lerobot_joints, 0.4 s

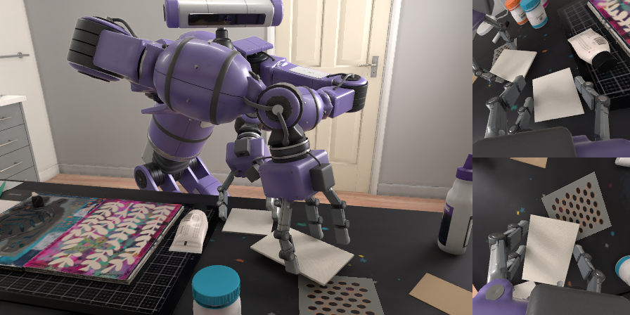R joints -46 127 69 91 102 -60 33, 645 -365 36, 25 4 -97, -9 -99 -6, 98. L joints 115 24 -84 116 -152 65 -116, 466 -313 27, 47 -65 -60, -87 -45 -20, 97. Torso joints 332. Camera 869 -824 381, -61 72 -34, 77 64 -2
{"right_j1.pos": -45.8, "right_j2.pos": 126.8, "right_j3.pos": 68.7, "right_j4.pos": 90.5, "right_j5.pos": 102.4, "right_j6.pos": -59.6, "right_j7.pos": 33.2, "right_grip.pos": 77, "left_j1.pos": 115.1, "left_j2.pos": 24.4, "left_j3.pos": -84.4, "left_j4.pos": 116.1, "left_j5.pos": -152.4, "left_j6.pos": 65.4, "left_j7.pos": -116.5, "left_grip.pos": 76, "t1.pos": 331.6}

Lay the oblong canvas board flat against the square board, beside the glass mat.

{"right_j1.pos": -42.9, "right_j2.pos": 122.1, "right_j3.pos": 66.1, "right_j4.pos": 96.0, "right_j5.pos": 96.9, "right_j6.pos": -62.2, "right_j7.pos": 52.2, "right_grip.pos": 73, "left_j1.pos": 115.1, "left_j2.pos": 24.3, "left_j3.pos": -84.5, "left_j4.pos": 116.0, "left_j5.pos": -152.4, "left_j6.pos": 65.6, "left_j7.pos": -116.5, "left_grip.pos": 73, "t1.pos": 331.6}
